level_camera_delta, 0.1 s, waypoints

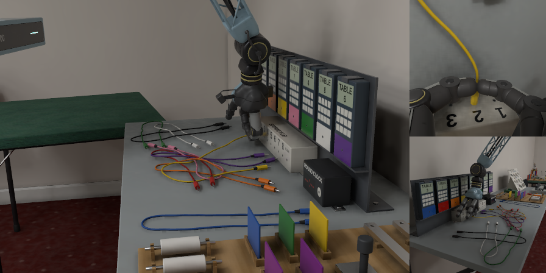R 124 384 1387, -1 96 28, -23 -27 93, 0, tips 0 -13 159, 30 116 164, 0 8 161, -30 114 165. Base. Camera 411, -1 27 96, 100 3 0

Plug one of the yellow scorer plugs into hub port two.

R500499500500500500502t500495499i500507494m500506499r500509493 B499500500
